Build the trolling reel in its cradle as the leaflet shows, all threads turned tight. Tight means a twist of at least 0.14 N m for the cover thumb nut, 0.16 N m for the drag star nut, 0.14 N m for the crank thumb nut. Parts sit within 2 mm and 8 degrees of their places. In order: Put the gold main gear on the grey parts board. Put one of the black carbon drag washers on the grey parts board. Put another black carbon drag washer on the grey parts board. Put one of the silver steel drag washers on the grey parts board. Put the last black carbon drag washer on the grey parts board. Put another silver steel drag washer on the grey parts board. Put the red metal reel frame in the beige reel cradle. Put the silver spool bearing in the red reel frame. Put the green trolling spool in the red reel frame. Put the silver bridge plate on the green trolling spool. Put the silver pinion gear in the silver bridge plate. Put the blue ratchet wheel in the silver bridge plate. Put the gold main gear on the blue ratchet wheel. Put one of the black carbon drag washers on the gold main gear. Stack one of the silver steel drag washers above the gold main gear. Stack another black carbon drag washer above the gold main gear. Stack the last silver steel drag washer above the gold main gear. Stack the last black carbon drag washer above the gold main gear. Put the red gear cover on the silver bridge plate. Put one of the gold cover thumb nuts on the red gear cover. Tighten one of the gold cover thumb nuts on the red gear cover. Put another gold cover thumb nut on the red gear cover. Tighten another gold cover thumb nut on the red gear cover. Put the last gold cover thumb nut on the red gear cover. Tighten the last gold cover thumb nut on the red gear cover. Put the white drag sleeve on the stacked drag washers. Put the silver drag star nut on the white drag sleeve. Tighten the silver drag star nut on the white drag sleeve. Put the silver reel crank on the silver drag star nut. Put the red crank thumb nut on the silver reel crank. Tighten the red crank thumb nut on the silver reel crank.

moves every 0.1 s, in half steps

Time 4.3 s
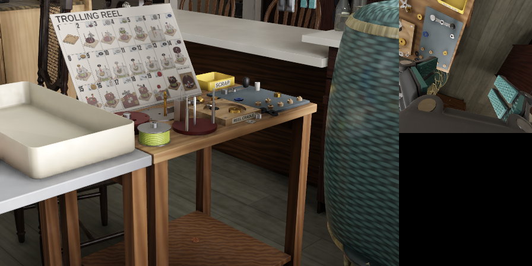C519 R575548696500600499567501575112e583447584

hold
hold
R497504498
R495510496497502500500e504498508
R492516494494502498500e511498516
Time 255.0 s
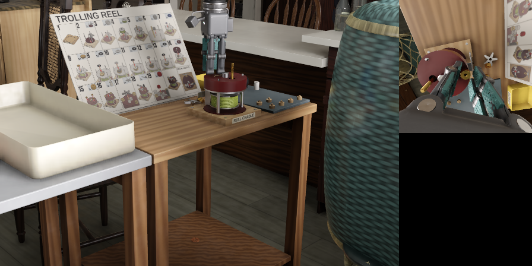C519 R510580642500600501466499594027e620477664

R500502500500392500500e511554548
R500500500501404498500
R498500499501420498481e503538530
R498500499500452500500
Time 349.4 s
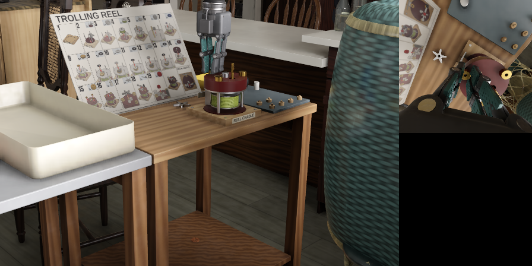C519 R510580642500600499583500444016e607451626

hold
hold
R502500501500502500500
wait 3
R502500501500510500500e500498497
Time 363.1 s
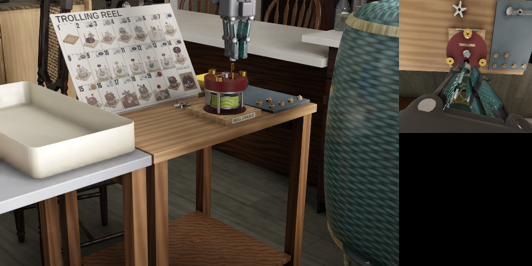C519 R524566625500600500588500547015e632455639

R501508498
R500508500
R500508500
R501510498
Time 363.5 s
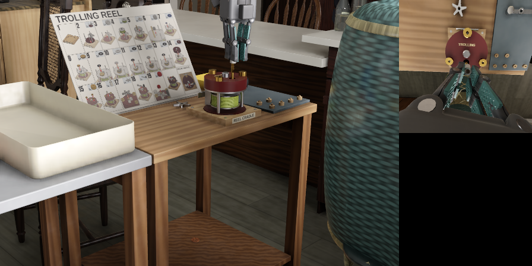C519 R524568625500600500588500547015e631455639

R501510498
R500510500
hold
hold
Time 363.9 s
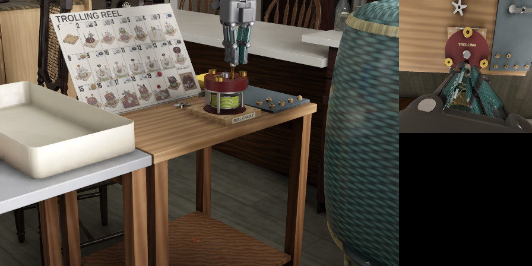C519 R524569625500600500588500547015e630455639

hold
R500512500
R500526500
R500538500e481508508
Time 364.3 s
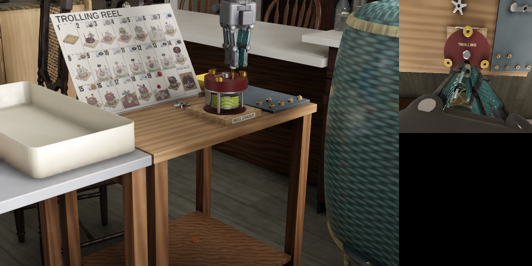C519 R524572625500600500588500547015e629455639

R500542500e477508510
R500534500
R501522498
R501512498
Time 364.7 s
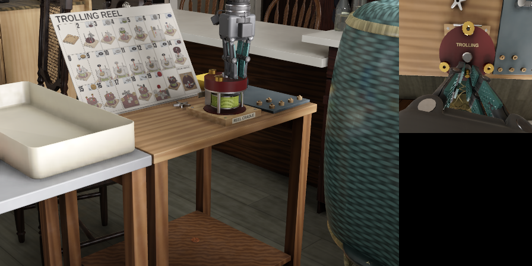C519 R524579625500600500588500547015e625456641

R500506500
hold
hold
R500500500
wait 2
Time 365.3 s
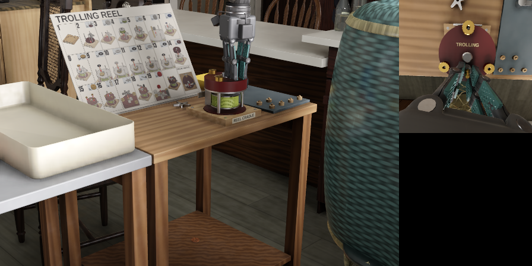C519 R524580625500600500588500547015e625456641

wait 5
R500500500500500500510
R500500500500500500508
hold
hold
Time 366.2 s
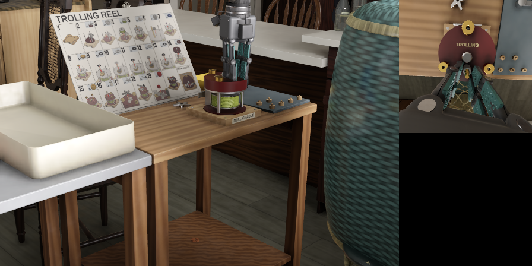C519 R524580625500600500588500547023e625456641

hold
hold
R500484500
R500468500
R501452498
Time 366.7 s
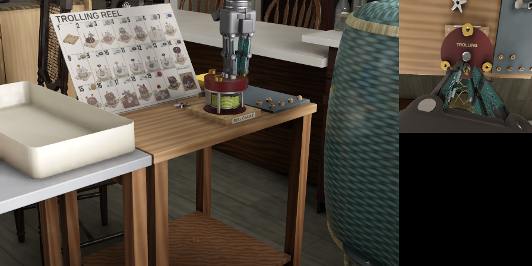C519 R524575625500600500588500547023e627456640

R498444499501496498540e525496497
R487448507501480498500
R473460519500460500500
R460476530498440499500
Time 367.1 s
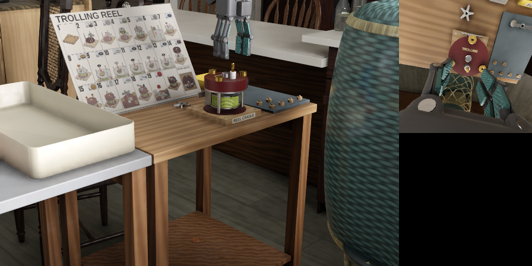C519 R521565628500600500577500564063e630457643

R449484534498426499500e471550564
R444494538501418498500e463556568
R444502540500416500500e460556562
R445510539500416500500e459556557
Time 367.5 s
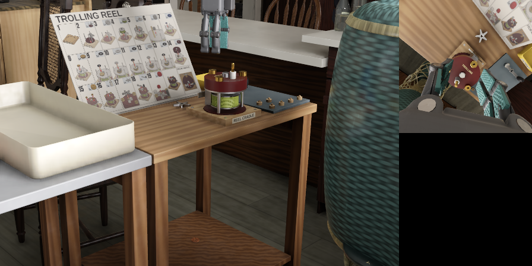C519 R509564636500600500526500596063e623468656

R445516536502416501500e457558553
R444526538502416501500e452560549
R445538539500418500500e452562546
R445554539500418500500e449566544
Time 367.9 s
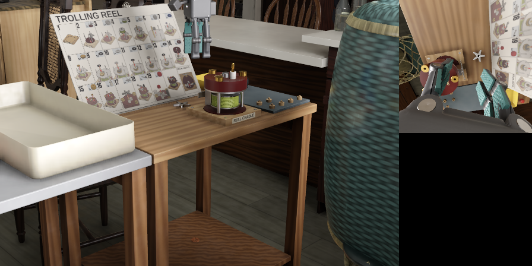C519 R497571645501600500466500594063e613481667

R446572537502418501500e448570541
R453592532502428501500e448572538
R462604526502442501500e452570534
R477600517500462500500e463558525
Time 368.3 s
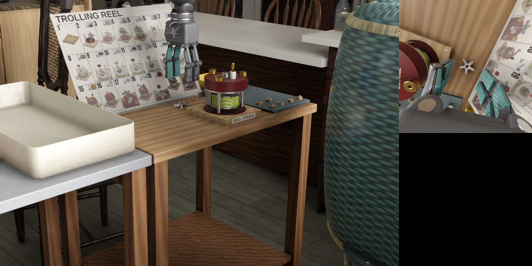C519 R488590652501600500425501566063e602497675

R487586507500480500500e474542518
R496560502502492501500
R498538499500496503500
R501518498
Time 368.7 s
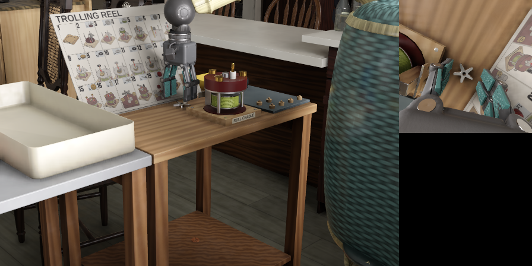C519 R487602652500600500421500561063e597503678

hold
hold
hold
hold
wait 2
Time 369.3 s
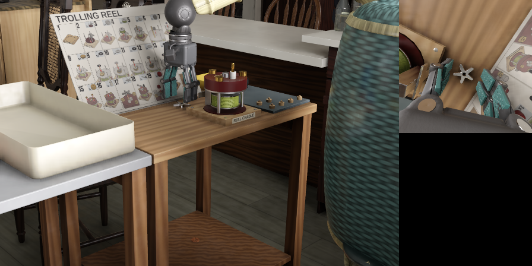C519 R487602652500600500421500561063e598503678

R500514500
R500528500
R500528500
R500514500
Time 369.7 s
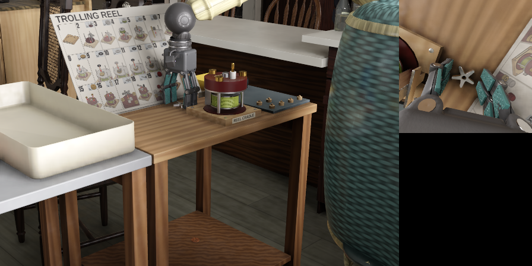C519 R487607652500600500421500562063e596505678

R501504498
hold
hold
R500500500500500500479
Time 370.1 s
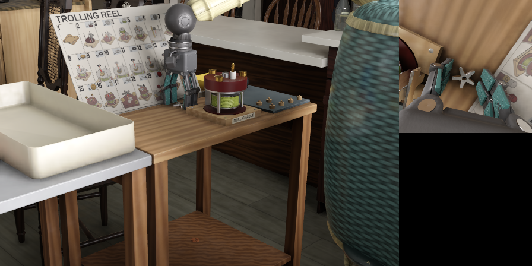C519 R487607652500600500421500562062e596505678

hold
hold
hold
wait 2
R501474498e507494498
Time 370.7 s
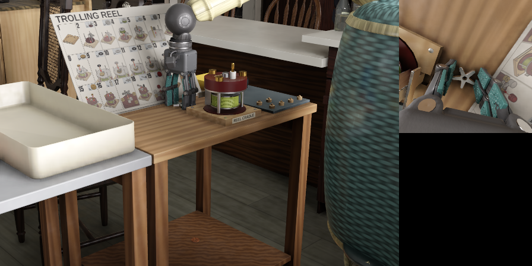C519 R487607652500600500421500562050e596505678

R502444497e515482494
R508416493500494500500e524470491
R514400488501488498500e531462489
R526392479501478498500e541462489
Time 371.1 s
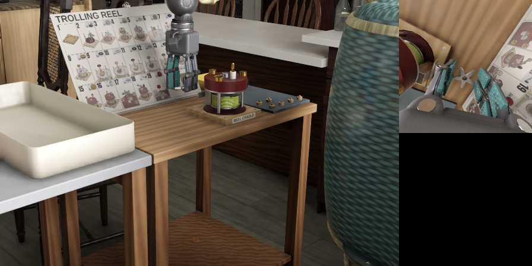C519 R489591651500600500419500558050e602499677

R541392469500468500500e552464492
R558402456500452500500e564472499
R574418446500440497500e566484505
R589446437500430497500e570498511
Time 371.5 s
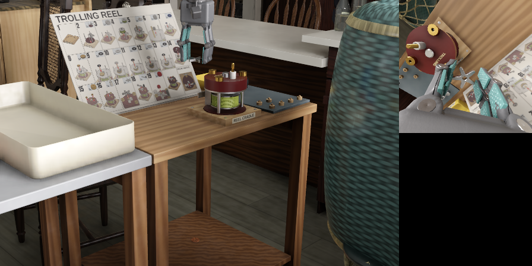C519 R501571642499600501404499528050e615493676

R595470432500424497500e569508515
R587490438500430497500e558514516
R572504449498442496500e542516517
R551510463497458498500e527516513
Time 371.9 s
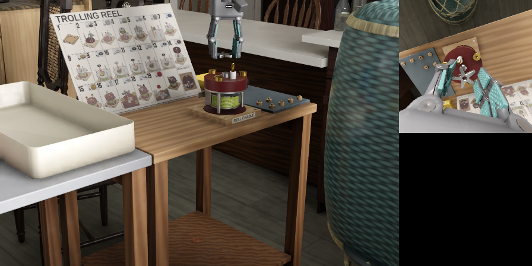C519 R519567630500600501402500479050e628495679

R531510476498474499500e517512508
R514506488498488499500
hold
hold
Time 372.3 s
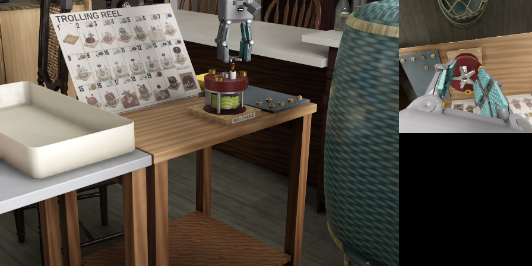C519 R523568627500600500406500467050e630497680

hold
hold
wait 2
R501502498500498500500
hold
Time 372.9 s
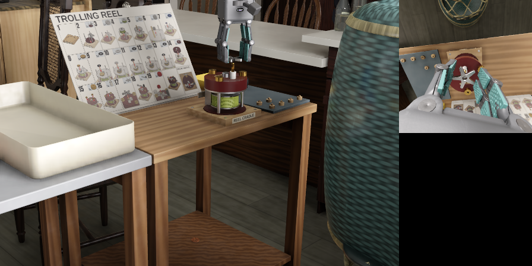C519 R523568627500600500406500467050e630497680

R500506500
R500508500
R500510500
R500510500
